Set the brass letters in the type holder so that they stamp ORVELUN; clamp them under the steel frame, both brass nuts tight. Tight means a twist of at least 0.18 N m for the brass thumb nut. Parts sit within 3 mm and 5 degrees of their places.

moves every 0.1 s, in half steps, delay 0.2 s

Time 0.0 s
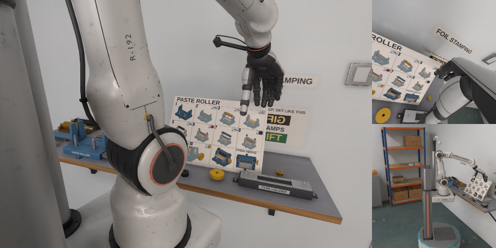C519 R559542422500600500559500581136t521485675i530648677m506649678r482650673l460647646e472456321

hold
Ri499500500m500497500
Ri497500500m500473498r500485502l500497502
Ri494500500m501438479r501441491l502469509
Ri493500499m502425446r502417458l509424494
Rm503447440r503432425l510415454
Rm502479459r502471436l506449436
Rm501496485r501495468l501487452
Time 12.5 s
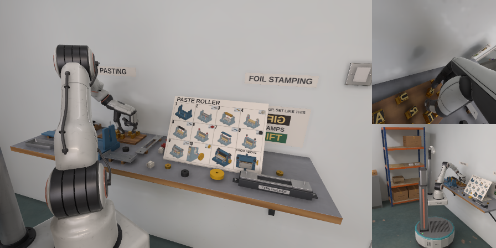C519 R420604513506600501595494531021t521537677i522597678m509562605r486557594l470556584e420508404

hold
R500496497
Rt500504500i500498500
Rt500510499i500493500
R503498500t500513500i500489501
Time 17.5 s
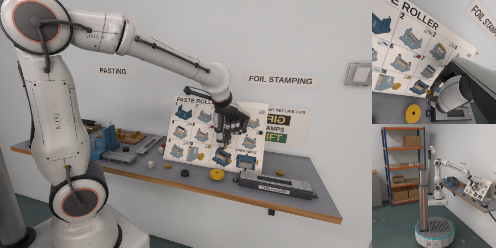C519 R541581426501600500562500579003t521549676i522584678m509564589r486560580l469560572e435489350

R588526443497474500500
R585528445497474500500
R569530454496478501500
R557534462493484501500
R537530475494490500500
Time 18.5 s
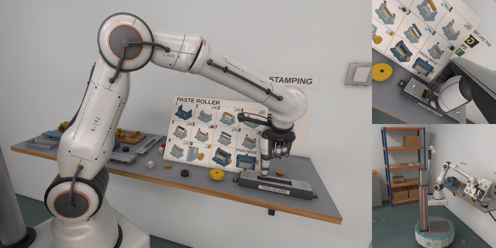C519 R572596407498600493533507594003t521549676i522584678m509564589r486560580l469560572e471496358

hold
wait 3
R499498501
R497498503
hold
hold
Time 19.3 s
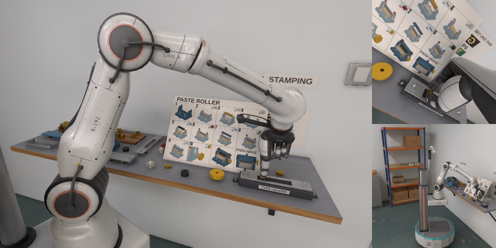C519 R572597407499600493533507594003t521549676i522584678m509564589r486560580l469560572e471496359

hold
R497500500499502501500
R494504500500504503500
R494508500501506501500
R494508500
R496506501
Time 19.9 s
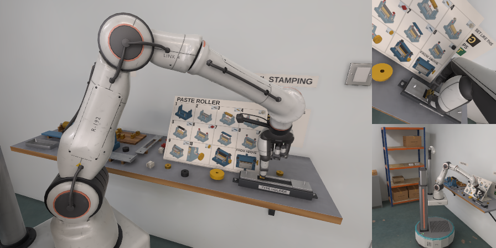C519 R572597407498600492535508593003t521549676i522584678m509564589r486560580l469560572e471496359

R498504507
R500502506504500499500
R496502498513500497500
R492502494519500494500
R492502494517500495500t503515496r499501499
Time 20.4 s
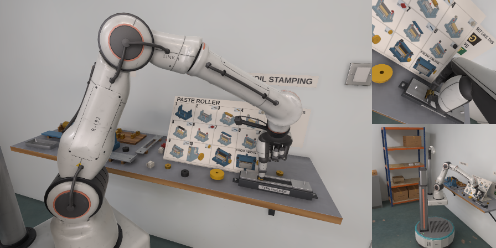C519 R571599408498600494536507593003t521549676i523584678m509564589r486560580l469560572e471496359

R492502497513500497500
R495502497
hold
R497502500
hold
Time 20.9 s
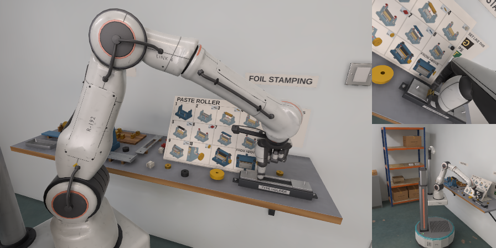C519 R570600407502600507536493593003t521550676i522584678m509564589r485561579l469560572e469495356

hold
R499498499500500500500
hold
hold
hold
Rt502509497i501491497
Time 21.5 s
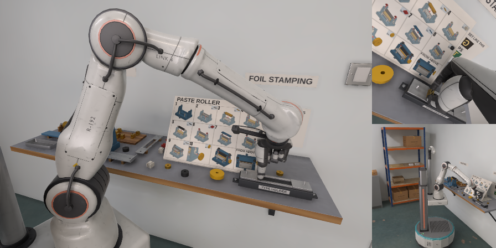C519 R570599407501600507536493593003t521550676i522585678m509564589r485561579l469560572e469495356

R499500501t500502499i500498499
Rt500499500i500501500
Rt500499500i500501500
Rt501498500i500502500
Ri500502500
Rt500492500i499507500m500500503r501499502l500499502
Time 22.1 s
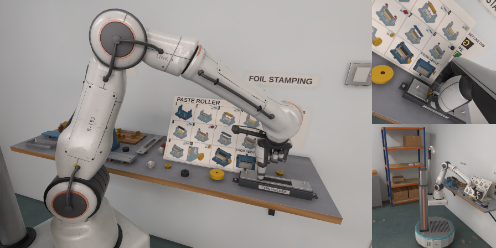C519 R570600407501600506536494593006t521548676i522586678m509564589r485561579l469560572e469495356

Rt500487500i499509500m500496506r501495505l500497507
Rm500500507r501497508l500498505
Rt501496500m500497507r500499505l501498507
Rm499500509r500500503l502499505
Rr499500503l502498504
